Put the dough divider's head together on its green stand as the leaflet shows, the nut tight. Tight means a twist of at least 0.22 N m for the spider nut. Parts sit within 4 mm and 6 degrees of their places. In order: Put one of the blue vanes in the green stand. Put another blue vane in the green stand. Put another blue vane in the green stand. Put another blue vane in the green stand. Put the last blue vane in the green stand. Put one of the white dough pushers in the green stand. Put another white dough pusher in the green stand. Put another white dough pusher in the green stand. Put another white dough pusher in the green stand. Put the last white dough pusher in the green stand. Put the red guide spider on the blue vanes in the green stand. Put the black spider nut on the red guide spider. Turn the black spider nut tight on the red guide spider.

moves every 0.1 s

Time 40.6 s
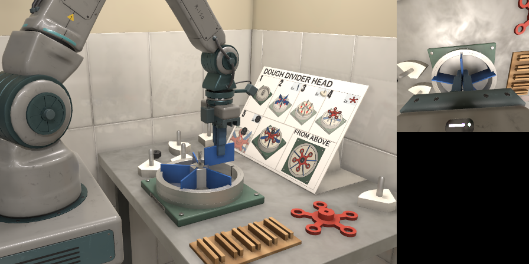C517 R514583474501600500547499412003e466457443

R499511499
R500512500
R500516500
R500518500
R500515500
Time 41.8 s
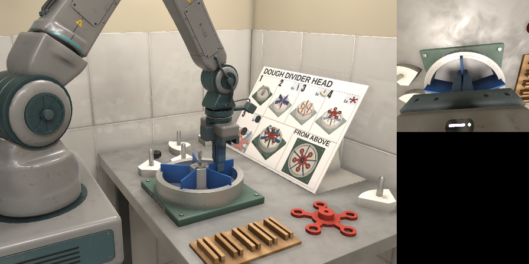C517 R514594474501600500547500412005e471462447

hold
hold
R500494500
R500484500
R495476508500499500500
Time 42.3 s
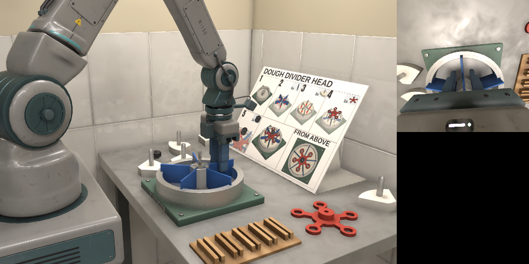C517 R514591474501600501547500412032e470460446

R488474522500497500500
R481479534499495500500
R476486540499495501500
R474493543500495501500
R475497544500495500500
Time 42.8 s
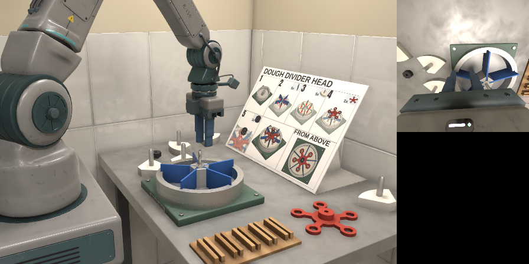C517 R504581492500600500554500416032e460458449

R475501545500495500500
R475505544500495501500
R478509537500496501500
R485513527501496500500
R491512515
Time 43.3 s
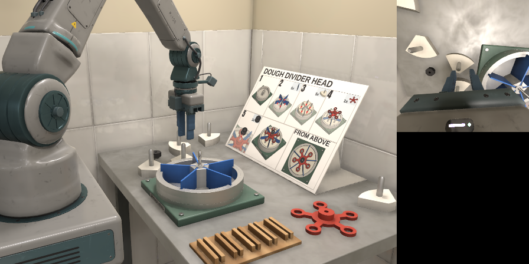C517 R492584512500600500560500420032e456465460

hold
R500500501500500500500
hold
hold
R499505500
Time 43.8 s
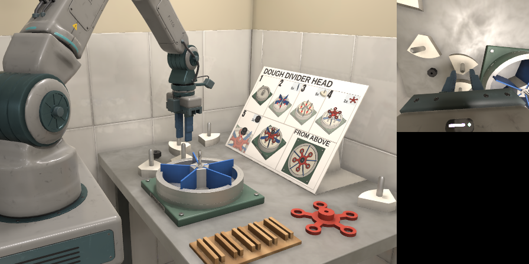C517 R491586514500600500562500421032e455466461

R498510500
R498516500
R499519500e501510509
R500515499e501509508
R500509500e501505505
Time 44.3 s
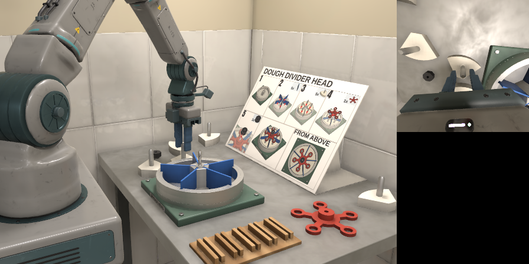C517 R490594514500600500562500421032e456470465

R501504500
hold
hold
hold
R500500499500500500468
